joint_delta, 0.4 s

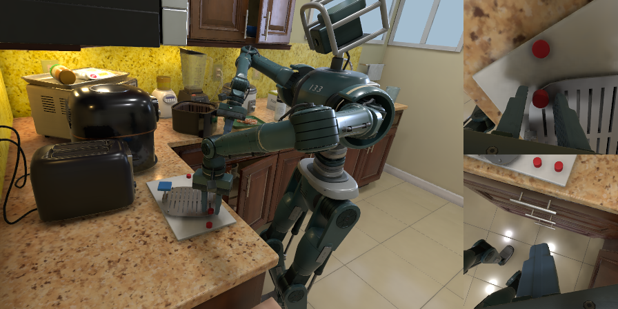R joints 121 59 -125 138 -98 50 -151, 361 -142 149, 27 34 -90, 78 -62 0, 0. L joints 100 39 -122 100 -87 63 -56, 461 190 35, 1 0 -100, 91 -42 1, 31. Torso joints 480. Base. Camera 577 883 549, -21 -88 -42, -98 20 8

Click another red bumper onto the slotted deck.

R499499500499500500500501 L526538509503520529467500 B500500500
